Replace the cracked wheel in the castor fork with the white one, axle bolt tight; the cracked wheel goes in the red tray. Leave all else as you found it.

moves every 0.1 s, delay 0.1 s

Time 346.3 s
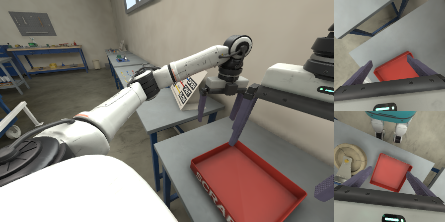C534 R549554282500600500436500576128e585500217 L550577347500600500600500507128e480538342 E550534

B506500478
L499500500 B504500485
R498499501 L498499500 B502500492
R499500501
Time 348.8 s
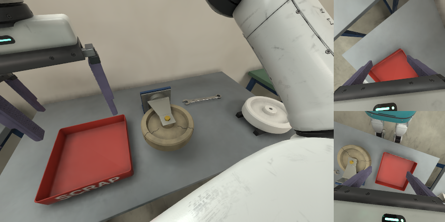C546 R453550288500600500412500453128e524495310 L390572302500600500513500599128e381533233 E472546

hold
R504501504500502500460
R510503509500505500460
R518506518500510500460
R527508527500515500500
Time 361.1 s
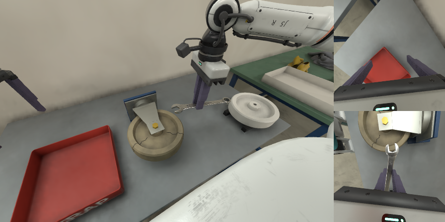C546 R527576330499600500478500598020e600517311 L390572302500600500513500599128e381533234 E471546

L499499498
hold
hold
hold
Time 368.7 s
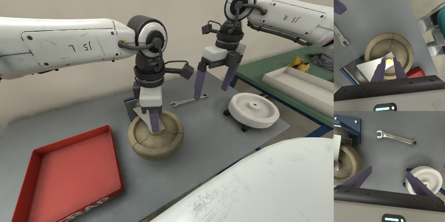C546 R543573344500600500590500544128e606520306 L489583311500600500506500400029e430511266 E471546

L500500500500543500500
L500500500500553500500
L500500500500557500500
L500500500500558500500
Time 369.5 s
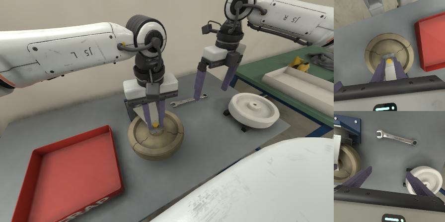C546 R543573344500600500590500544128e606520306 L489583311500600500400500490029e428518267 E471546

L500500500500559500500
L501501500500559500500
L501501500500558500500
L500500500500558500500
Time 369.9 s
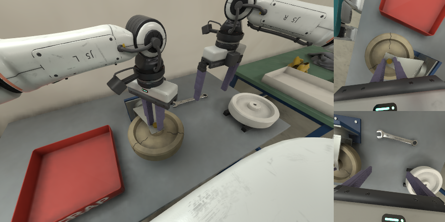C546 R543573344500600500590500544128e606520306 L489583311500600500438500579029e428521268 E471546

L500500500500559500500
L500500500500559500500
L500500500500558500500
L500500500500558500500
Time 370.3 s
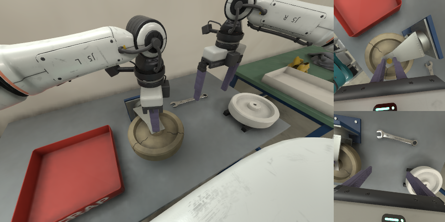C546 R543573344500600500590500544128e606520306 L489583311500600500523500597029e428523268 E471546

L500500500500558500500
L500500500500559500500
L500500500500559500500
L500500500500558500500
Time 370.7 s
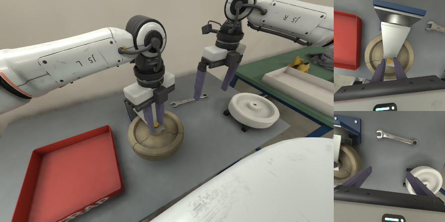C546 R543573344500600500590500544128e606520306 L489583311500600500590500543029e428525269 E471546

L500500500500558501500
L500500500500555501500
L500500500500548500471
L500500500500529500500
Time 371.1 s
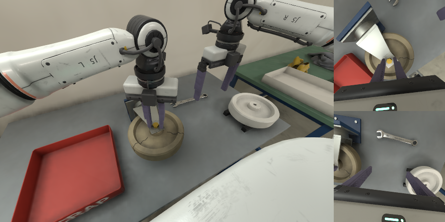C546 R543573344500600500590500544128e606520306 L489583311500600500596500471029e428526269 E471546

L500500500500510500500
L500500500
L500500500500496500500
L500500500500477500500
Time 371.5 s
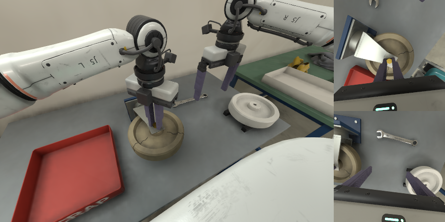C546 R543573344500600500590500544128e606520306 L489583311500600500590500457018e428526269 E471546

L500500500500457500500
L500500500500447500500
L500500500500443500500
L500500500500442500500
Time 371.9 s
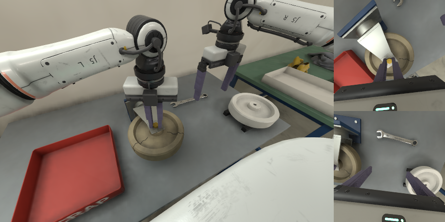C546 R543573344500600500590500544128e606520306 L489583311500600500595500530018e428525269 E471546

L500500500500442500500
L500500500500441500500
L500500500500441500500
L500500500500442500500
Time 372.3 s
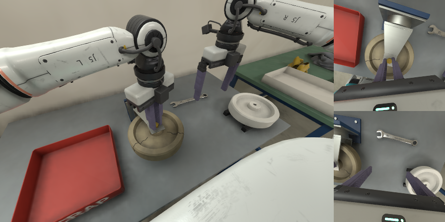C546 R543573344500600500590500544128e606520306 L489583311500600500546500589018e428523268 E471546

L500500500500442500500
L500500499500441500500
L500500499500441500500
L500500499500442500500
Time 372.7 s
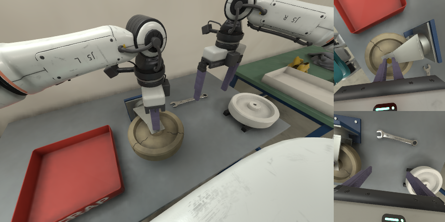C546 R543573344500600500590500544128e606520306 L489582311500600500460500591018e428521268 E471546

L500500499500442500500
L500500499500441500500
L500500499500441500500
L500500499500442500500
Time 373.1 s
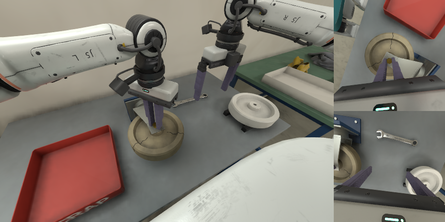C546 R543573344500600500590500544128e606520306 L489582312500600500403500526018e428518267 E471546

L500500499500442500500
L500500499500442500500
L500500499500442500500
L500500499500441500500
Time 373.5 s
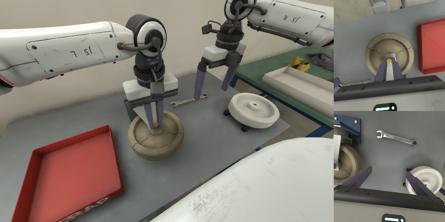C546 R543573344500600500590500544128e606520306 L489582312500600501419500441018e429515267 E471546

L500500499500442500500
L500500499500444500500
L500500499500450500515
L500500499500470500511
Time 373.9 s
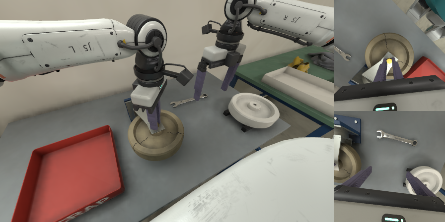C546 R543573344500600500590500544128e606520306 L489582311500600500501500400018e429511266 E471546

L500500499500490500500
hold
hold
hold
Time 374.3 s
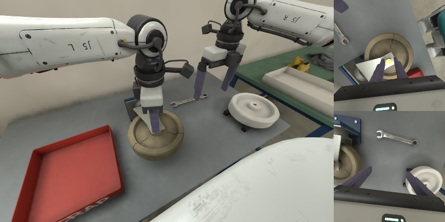C546 R543573344500600500590500544128e606520306 L489582311500600500510500400031e430511266 E471546

L500500501
hold
hold
L500500500500521500500
L500500500500543500500
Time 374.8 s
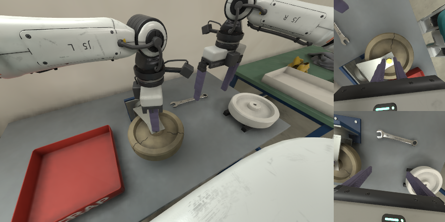C546 R543573344500600500590500544128e606520306 L489582311500600500505500400029e429512266 E471546

L500500500500553500500
L500500500500556500500
L500500500500558500500
L500500500500559500500
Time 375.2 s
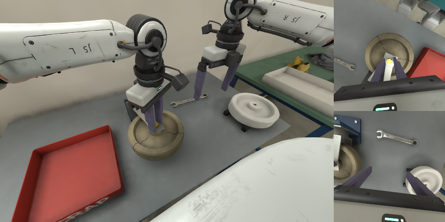C546 R543573344500600500590500544128e606520306 L489582311500600500431500428029e428515267 E471546

L500500500500559500500
L500500500500558500500
L500501500500558500500
L500500500500559500500
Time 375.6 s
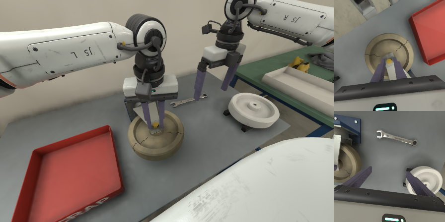C546 R543573344500600500590500544128e606520306 L489582311500600500400500509029e428519267 E471546

L501500500500559500500
L501500500500558500500
L500500500500558500500
L500500500500559500500
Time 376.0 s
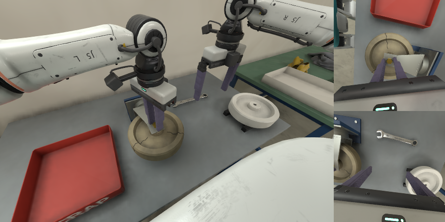C546 R543573344500600500590500544128e606520306 L489582311500600500454500589029e428521268 E471546

L500500500500559500500
L500500500500558500500
L500500500500558500500
L500500500500558500500
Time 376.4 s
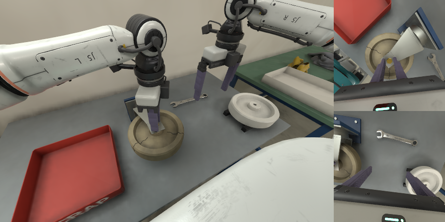C546 R543573344500600500590500544128e606520306 L489582311500600500541500591029e428523268 E471546

L500500500500559500500
L500500500500559500500
L500500500500558500500
L500500500500558501500
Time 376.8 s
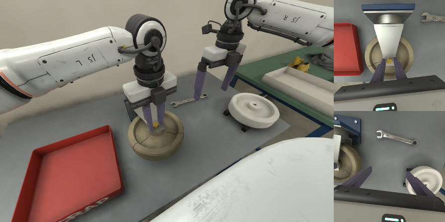C546 R543573344500600500590500544128e606520306 L489582311500600500593500536029e428525269 E471546

L500501500500555501500
L500501500500548500471
L500500500500529500500
L500499500500510500500
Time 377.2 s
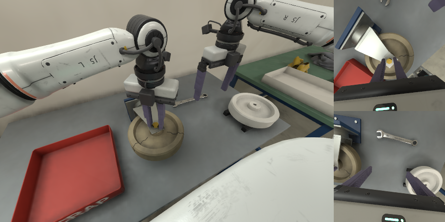C546 R543573344500600500590500544128e606520306 L489582311500600500592500460029e428526269 E471546

hold
L500500500
hold
L500500500500496500500
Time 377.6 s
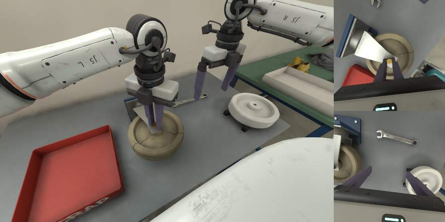C546 R543573344500600500590500544128e606520306 L489582311500600500591500458018e428526269 E471546

L500500500500478500500
L500500500500459500500
L500500500500448500500
L500500500500444500500
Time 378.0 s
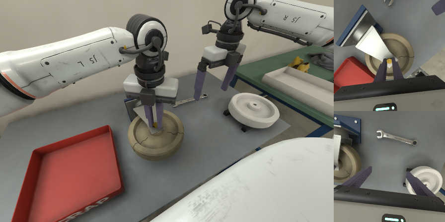C546 R543573344500600500590500544128e606520306 L489582311500600500599500511018e428525269 E471546

L500500500500442500500
L500500500500441500500
L500500500501441500500
L500500500501442500500
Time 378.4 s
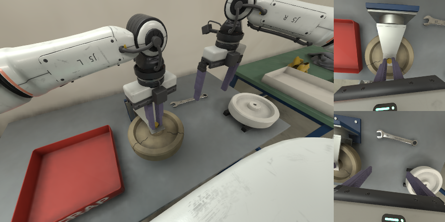C546 R543573344500600500590500544128e606520306 L489582311500600500563500578018e428523268 E471546

L500500500500442500500
L500500500500441500500
L500500499500441500500
L500500499500442500500
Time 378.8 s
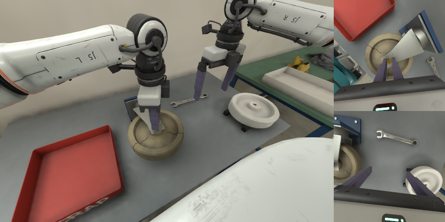C546 R543573344500600500590500544128e606520306 L489582312500600500479500598018e428521268 E471546

L500500499500442500500
L500500499500441500500
L500500499500441500500
L500500499500442500500
